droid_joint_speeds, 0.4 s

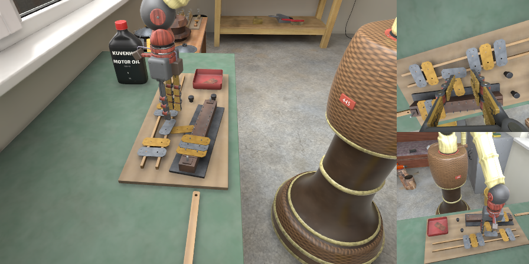R joints 9 50 24 59 0 48 -155, 757 -111 75, -1 0 -100, -56 -83 1, 42. Torso joints 324. Camera 824 507 504, -18 -74 -65, -97 26 -2

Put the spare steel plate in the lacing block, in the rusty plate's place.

[-0.07, 0.12, -0.05, -0.12, 0.01, 0.05, -0.05, 0.68, 0.000]
